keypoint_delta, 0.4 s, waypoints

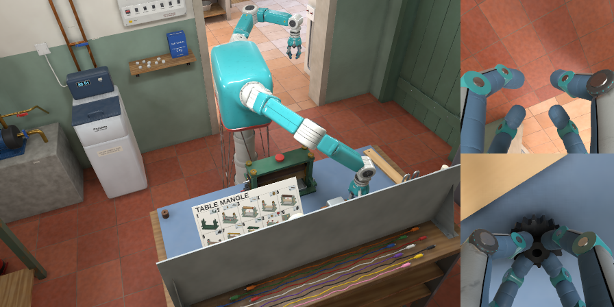R 456 1240 996, -1 100 2, -48 -2 88, 15, tips 0 -14 122, 14 0 122, 0 14 122, -14 0 122. L 306 1029 1978, 0 100 0, -81 0 -58, 35, tips 0 24 123, 24 0 123, 0 -25 123, -24 0 123. Base. Camera 1292, -6 67 74, 100 8 0

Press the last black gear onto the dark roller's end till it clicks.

R487454541507497561540490539t500513492i479500487m500479487r519500488 L499500500497500498504500503t500499500i500500500m500500500r500500500 B500500500
